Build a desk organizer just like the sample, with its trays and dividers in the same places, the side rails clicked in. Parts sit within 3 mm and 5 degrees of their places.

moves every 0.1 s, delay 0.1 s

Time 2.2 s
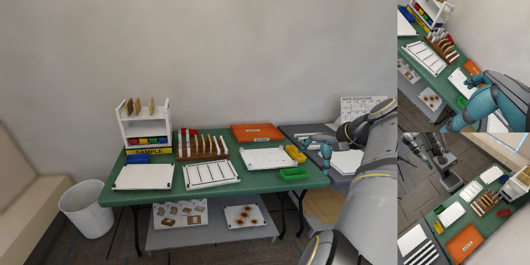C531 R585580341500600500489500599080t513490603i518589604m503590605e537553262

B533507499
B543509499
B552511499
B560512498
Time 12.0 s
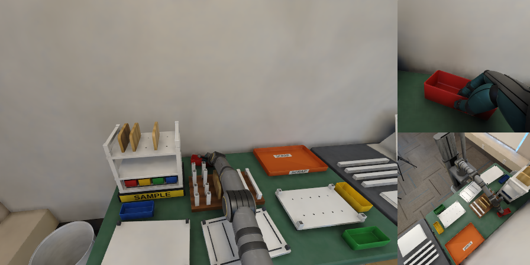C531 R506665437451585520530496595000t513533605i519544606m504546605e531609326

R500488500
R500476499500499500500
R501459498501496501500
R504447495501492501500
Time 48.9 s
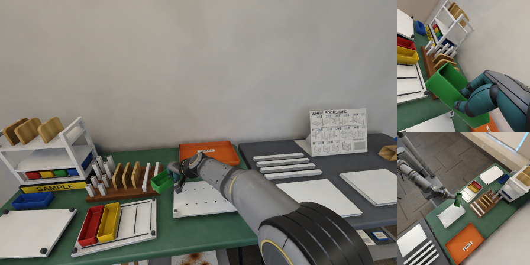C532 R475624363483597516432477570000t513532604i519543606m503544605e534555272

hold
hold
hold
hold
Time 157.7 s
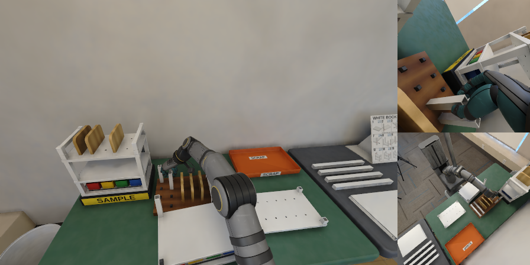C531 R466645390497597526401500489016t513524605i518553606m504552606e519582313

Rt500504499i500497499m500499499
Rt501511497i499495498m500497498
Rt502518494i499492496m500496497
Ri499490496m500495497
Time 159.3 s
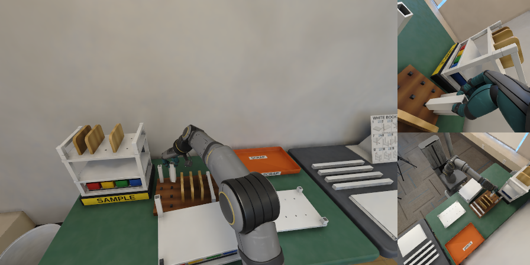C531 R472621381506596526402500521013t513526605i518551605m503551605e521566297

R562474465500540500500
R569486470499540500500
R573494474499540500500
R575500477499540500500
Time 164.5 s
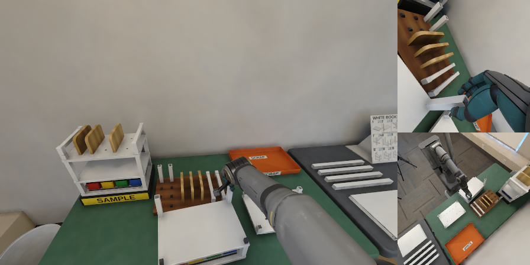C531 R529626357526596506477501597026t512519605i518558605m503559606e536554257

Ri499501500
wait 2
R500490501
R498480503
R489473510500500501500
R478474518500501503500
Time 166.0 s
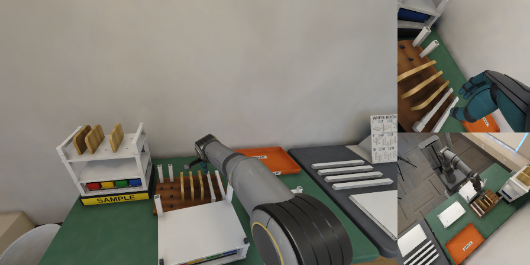C531 R504622377517599502481501598028t513519605i517559605m503560606e528557279

R438510546500503508500
R437511544500503508500
R437514542500503507500
R438518538500503507500
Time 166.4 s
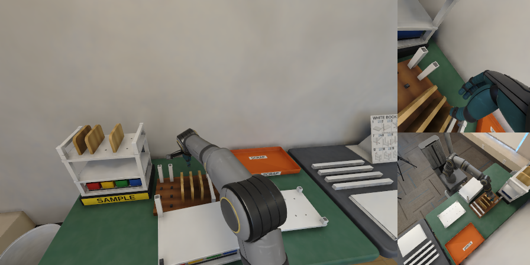C531 R485625391509600501484501599028t513519605i517559605m503560606e520565294

R444520533500503507500
R453520526500503506500
R468515517
R482509510
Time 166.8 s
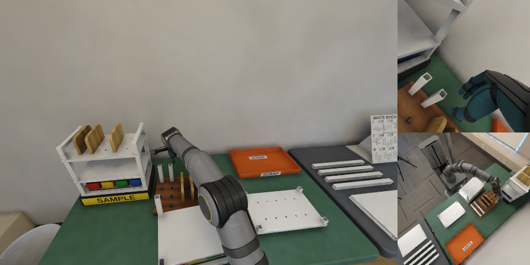C531 R468630401503600500488501599028t513519605i517559605m503560606e510579307

hold
hold
hold
hold
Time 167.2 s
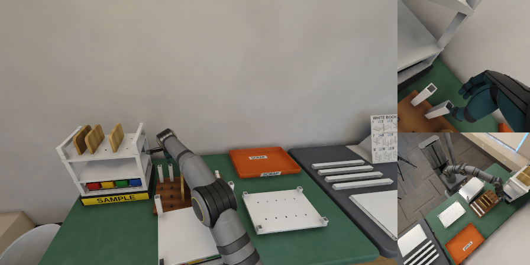C531 R463633404501600500489500599028t513519605i517559605m503560606e507585310

R501509500500500501500
R501519500
R502528500
R502530500500500501500
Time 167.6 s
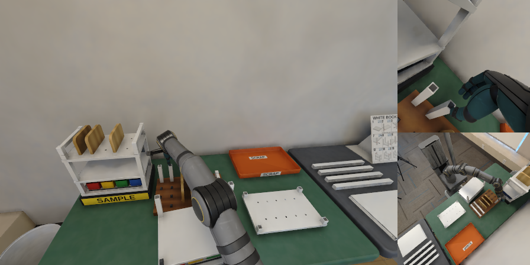C531 R463636404500600500489500599028t513519605i517559605m503560606e507585310

R501527500
R501521500
R501514500
hold
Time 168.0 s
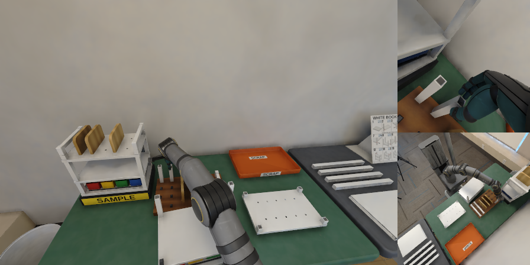C531 R463643404500600500489500599028t513519605i517559605m503560606e507585310

hold
Rt500504500i500497500m500497500
Rt500506500i500495500m500494500
Rt500506500
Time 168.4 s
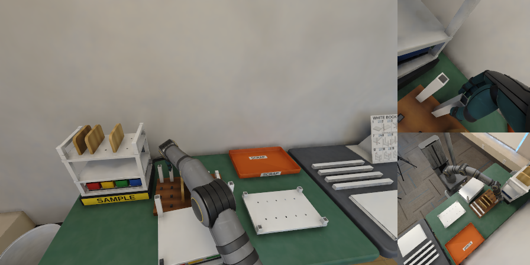C531 R464645404500600500489500599025t513520605i517558605m503558606e507586310

Rt500506500i500495500m500494500
R500499500t500505500i500495500m500494500
Rt500502500i500495500m500494500
Rt500505498i500498499m500498499
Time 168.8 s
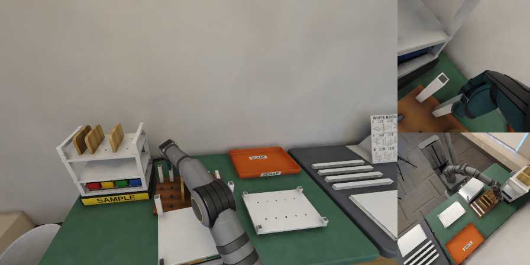C531 R464645404500600500489500599015t513525605i517553606m503552606e507586310

Rt501512496i500495498m501498498
Rt501519494i500492497m501496497
Rt501518494i500490497m500494497
hold
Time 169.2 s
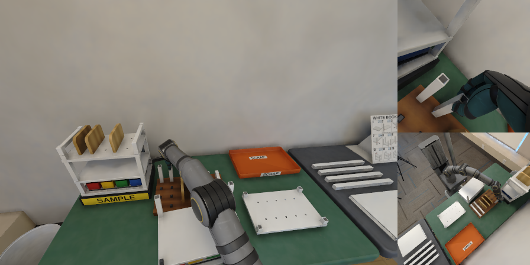C531 R463645404500600500489500599013t513527604i518553605m504553606e507586310

Rm500493497
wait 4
R501499499
hold
hold
hold
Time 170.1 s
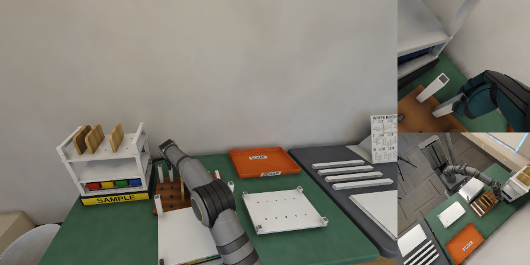C531 R463645404500600500489500599013t513527605i518552605m503552605e507586310

R501499500
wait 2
R501489500
R501478499
R501465491
R501458480
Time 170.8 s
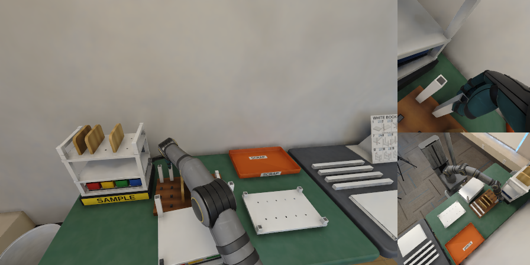C531 R463642404500600500489500599013t513527605i518552605m503552605e507585310

R503458463500499499500
R507461449
R511467438500498499500
R516471432499498500500
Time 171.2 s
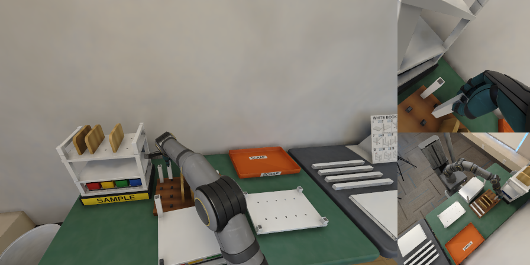C531 R464630394500600501488499599013t513527605i518552605m503552605e509575303

R520475428499498500500t502516494i499489496
R522478427499498500500
R522480426499498500500
R521483425499498500500
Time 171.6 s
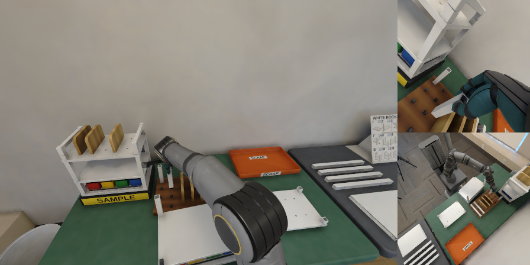C531 R469622373500600501486499599013t514527604i518552605m503552605e517561286

R518485424499498500500
R515487423499498499500
R510489423499498499500
R505491423499498499500
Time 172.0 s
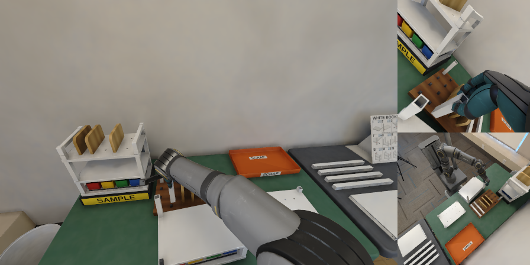C531 R473618351499600501484499599012t514527604i518552605m503552605e528555268

R500493423499498499500
R495495423499498499500
R492498422499498500500
R491500424499498500500
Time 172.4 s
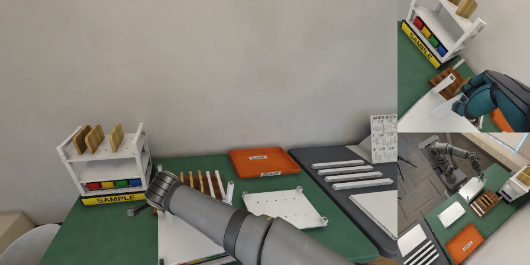C531 R473616328500600501482499598012t514527604i518552605m503552605e539555254

R493502431499498500500
R495502441
R498502460
R499501477
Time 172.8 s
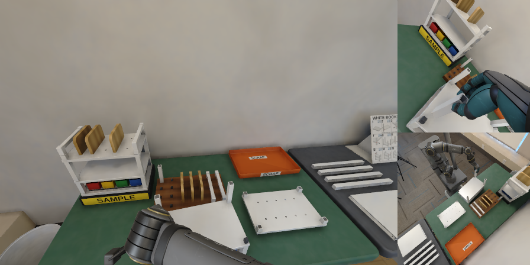C531 R470616308500600501480499598012t514527604i518552605m503552605e546557246

hold
hold
hold
hold
hold
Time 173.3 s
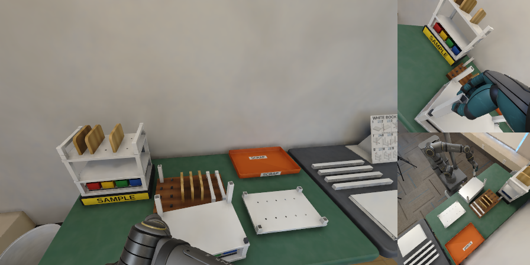C531 R470617304500600500480500598012t514527604i518552605m503552605e548558244

hold
hold
R500500501
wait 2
R500500501500499500500
R501502502
R501504502501498501500
R501506502502497501500
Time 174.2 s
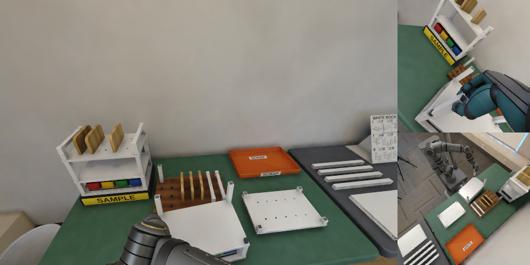C531 R470617304500600500479500598012t514527604i518552605m503552605e548558244

R501507501502497502500
R501508501
R501508501501498501500
R501508501
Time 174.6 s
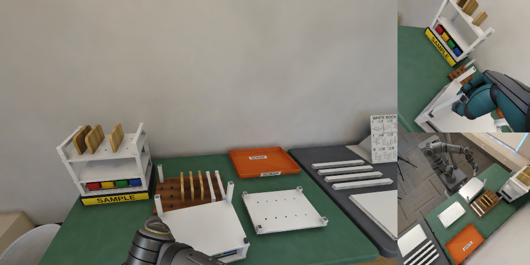C531 R470619304499600502476498597012t514527604i518552605m503552605e548558244

R501508501
R501508501
R500508501
R500508501
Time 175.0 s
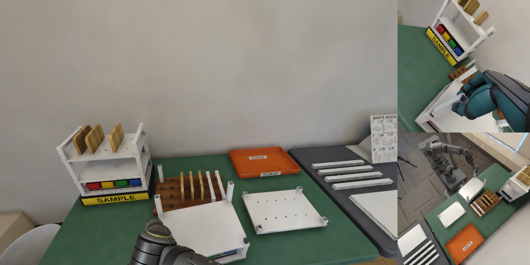C531 R470622304498600502476497597012t514527604i518552605m503552605e548558243

R500508501t500516495m501494498
R501508501
R501508501
R501508501
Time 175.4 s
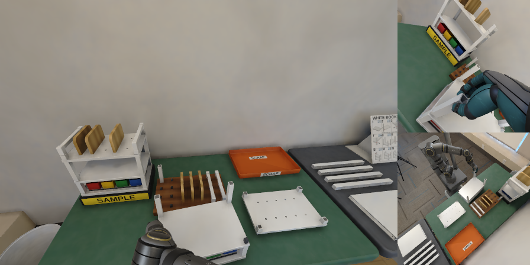C531 R470624304499600502476497597013t513526604i518552605m504552606e548558244

R501506501
R501504501
hold
hold
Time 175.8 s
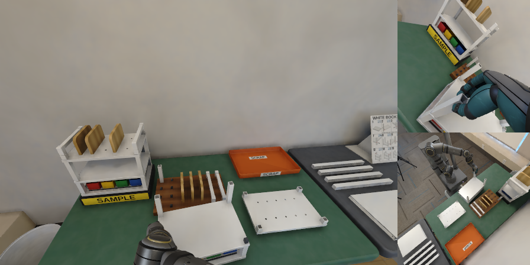C531 R470626304499600502476497597013t513526604i518552605m504552606e547558244

Rt502514496i499491497m500495498
Rt501506499i500496499m500498499
Rt500499500i500501500m500501500
hold
Rt500499500i500502500m500502500
Rt500498500i500502500m500502500
Rt500495500i500505500m500505500
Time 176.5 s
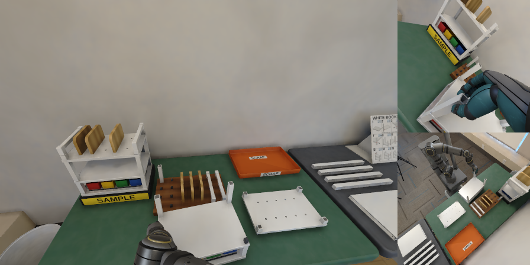C531 R470626304498600502476497597017t513524605i518554605m504554606e547558244

Rt500494500i500505500m500505500
Rt500496500
Rm499502500
hold
hold
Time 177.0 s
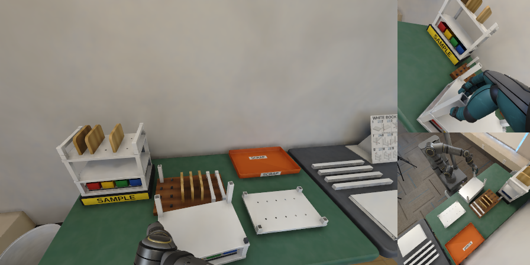C531 R470626304498600502476497597027t513519605i518559605m504560606e547558244

R500490502
R500480505e505500503
R498471515500501501500
R496468529499501502500
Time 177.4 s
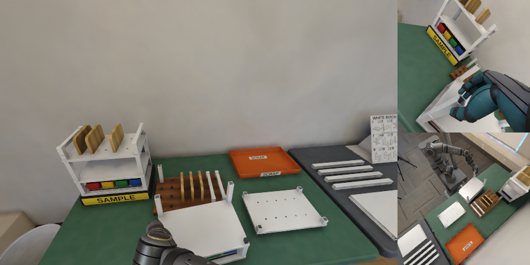C531 R470623305498600502476497597028t513519605i518559605m503560606e547558244

R493472546499502503500
R490478560499502504500
R488485570499502505500
R487490575499503505500
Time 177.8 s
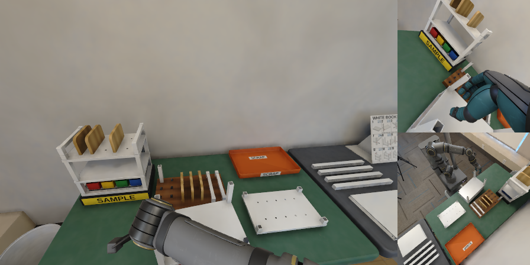C531 R468615317496600501477498597028t513519605i518559605m503560606e544556248

R486494577499503506500
R486497577499503506500
R486501577499503506500
R486504577499503506500
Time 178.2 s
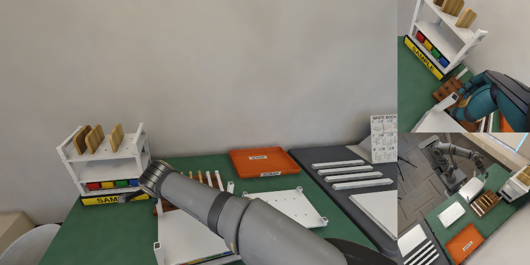C531 R463613339490600499480499598028t513519605i518559605m503560606e534554260

R486508577500503506500
R486511576500503506500
R485514575500503506500
R485517575499503506500
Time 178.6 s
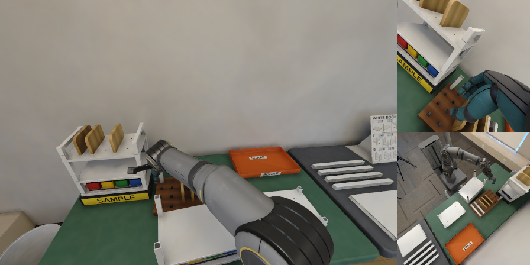C531 R459615361485599498483499599028t513519605i518559605m503560606e523556274

R485521574499503506500
R486525573499503506500
R486529571499503506500
R487532567499503506500
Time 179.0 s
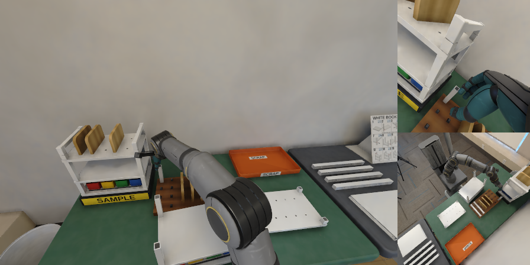C531 R455621382480598497486500599028t513519605i518559605m503560606e515565291

R488533559
R490531549500502505500
R493523533
hold
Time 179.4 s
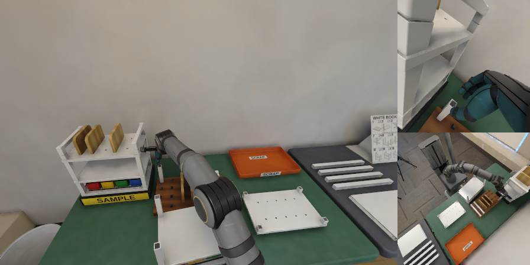C531 R451630400476597496488501599028t513519605i518559605m503560606e509580307

hold
hold
hold
hold
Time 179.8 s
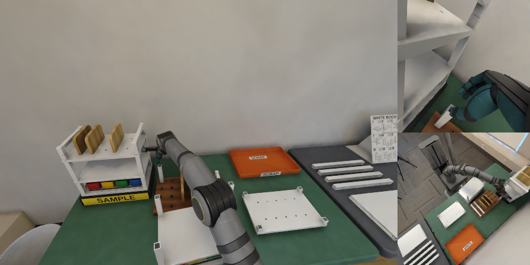C531 R450632403474597497489500599028t513519605i518559605m503560606e508585310

R501510500
R502519499
R502528499
R502530499
R501527500
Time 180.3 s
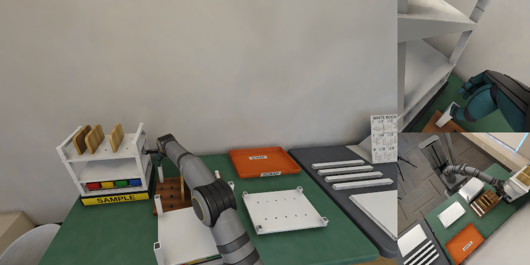C531 R450637403474597497489500599028t513519605i518559605m503560606e508586311

R501522500
R501514500
hold
hold
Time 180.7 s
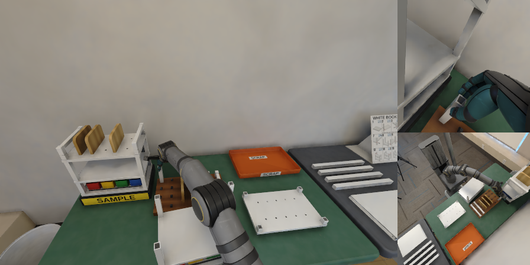C531 R451644403474597497489500599028t513519605i518559605m503560606e507587311

Rt500505500i500497500m500496500
Rt500507500i500495500m500494500
Ri500495500m500494500
Rt500506500i500495500m500494500
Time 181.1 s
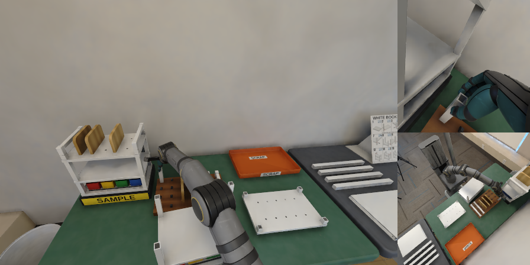C531 R451645403474597497489500599022t513522605i518557605m503557606e507587311

Rt500506500i500495500m500494500
Rt500501499i500495500m500498499
Rt500506498i500497499m500497498
Rt501513496i499494498m500496498
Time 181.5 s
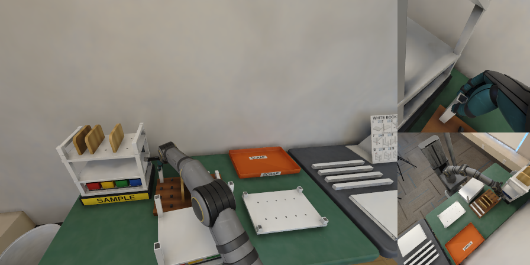C531 R451645403474597497489500599015t513525606i518553606m503552606e507587311

Rt502519494i499492497m500494498
Ri499491497
Rt502518494i500490496m501493497
Ri500489496
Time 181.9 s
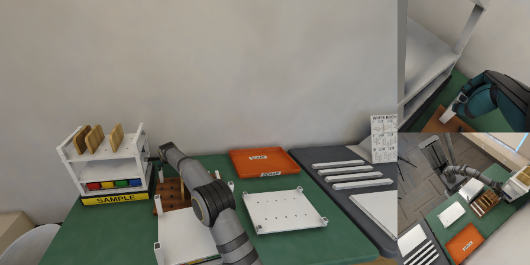C531 R451645403474597497489500599013t513527605i518552605m503552606e507587311

hold
Rt501518494i499490497
hold
hold
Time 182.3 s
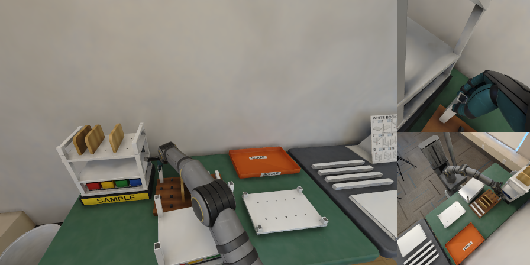C531 R451645403474597497489500599013t513527605i518552605m504552606e507587311

hold
hold
hold
R501499499
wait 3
R501489500
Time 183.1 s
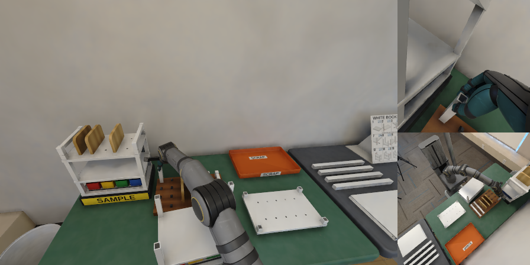C531 R451645402474597497489500599013t513527605i518552605m504552606e507586311

R502478500500499499500
R508465495500496499500
R516457489500491499500
R527455478499485500500
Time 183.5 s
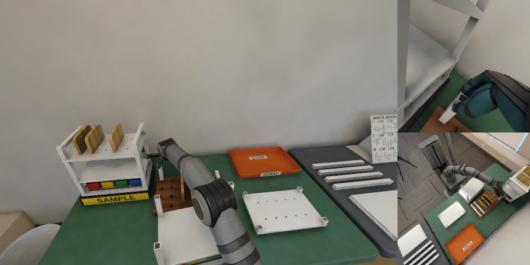C531 R451639402475597497487500599013t513527605i518552605m504552606e508585310

R537456468499479500500
R543460459499474500500
R546463453500471500500
R547467448500470500500
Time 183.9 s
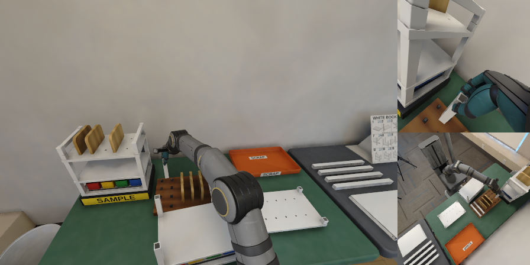C531 R461627393476597491468500595013t513527605i518552605m504552606e518574305

R547471446500470500500
R547475444499470500500
R548480443499470500500
R549484443499469500500
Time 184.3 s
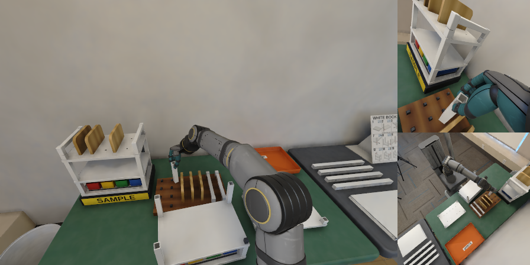C531 R475618377480597485442500581013t513527605i518552605m504552606e532563295

R550488443499469500500
R552492444499469500500
R554495445499470501500
R555498447499470501500
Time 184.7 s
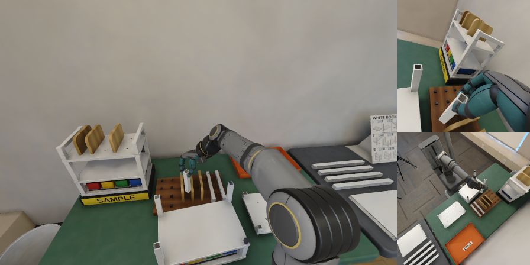C531 R489615360486597480420500560013t513527605i518552605m504552606e537558283

R557500448499470501500
R558502450499470500500
R560504451498470500500
R561504452498470500500
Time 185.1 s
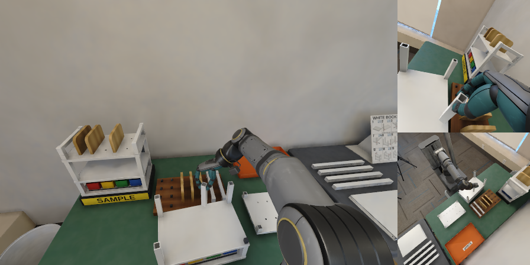C531 R506615345492597477406500533013t513527605i518552605m504552606e536555274

R562504453498469500500
R562503453499470500500
R561502454499470500500
R556501458499473500500
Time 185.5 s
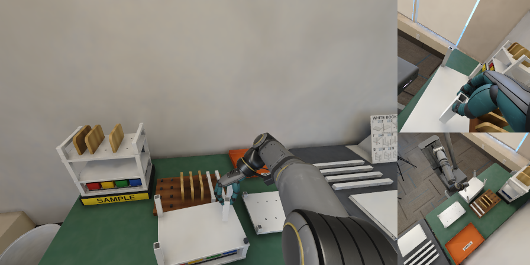C531 R524616331499597475400500504013t513527605i518552605m504552606e536555270

R548500465498477500500
R533499476498484500500
hold
hold
